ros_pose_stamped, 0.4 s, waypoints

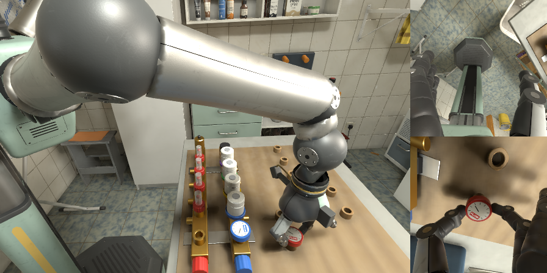R 329 -702 50, 1 0 -100, 94 -34 0, 35, tips 0 -27 144, 23 93 137, 0 26 146, -23 95 136. L 408 -47 239, 0 0 -100, 0 -100 0, 126, tips 0 76 145, 23 -74 147, 0 -74 147, -23 -74 147. Base. Camera 6 -770 482, 60 61 -52, 69 -72 -4
right_pose: {position: {x: 0.3293, y: -0.7018, z: 0.0503}, orientation: {x: 0.820, y: 0.573, z: 0.003, w: 0.001}}
right_gripper: {position: 0.0352}
right_thumb: {thumb_x: 0.0000, thumb_y: -0.0274, thumb_z: 0.1440}
right_index: {index_x: 0.0230, index_y: 0.0925, index_z: 0.1375}
right_middle: {middle_x: 0.0000, middle_y: 0.0256, middle_z: 0.1459}
right_ring: {ring_x: -0.0230, ring_y: 0.0947, ring_z: 0.1359}
left_pose: {position: {x: 0.4084, y: -0.0472, z: 0.2387}, orientation: {x: -1.000, y: 0.000, z: 0.001, w: 0.001}}
left_gripper: {position: 0.1261}
left_thumb: {thumb_x: 0.0000, thumb_y: 0.0757, thumb_z: 0.1449}
left_index: {index_x: 0.0230, index_y: -0.0741, index_z: 0.1465}
left_middle: {middle_x: 0.0000, middle_y: -0.0741, middle_z: 0.1465}
left_ring: {ring_x: -0.0230, ring_y: -0.0741, ring_z: 0.1465}
base: {forward: 0.0000, left: 0.0000, turn_left: 0.000}

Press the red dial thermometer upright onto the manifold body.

right_pose: {position: {x: 0.3083, y: -0.6828, z: 0.0987}, orientation: {x: 0.709, y: 0.705, z: 0.003, w: 0.003}}
right_gripper: {position: 0.0204}
right_thumb: {thumb_x: 0.0000, thumb_y: -0.0018, thumb_z: 0.1342}
right_index: {index_x: 0.0230, index_y: 0.0892, index_z: 0.1399}
right_middle: {middle_x: 0.0000, middle_y: -0.0120, middle_z: 0.1284}
right_ring: {ring_x: -0.0230, ring_y: 0.0876, ring_z: 0.1408}
left_pose: {position: {x: 0.4086, y: -0.0472, z: 0.2387}, orientation: {x: -1.000, y: 0.000, z: 0.001, w: 0.001}}
base: {forward: -0.0001, left: 0.0000, turn_left: 0.000}
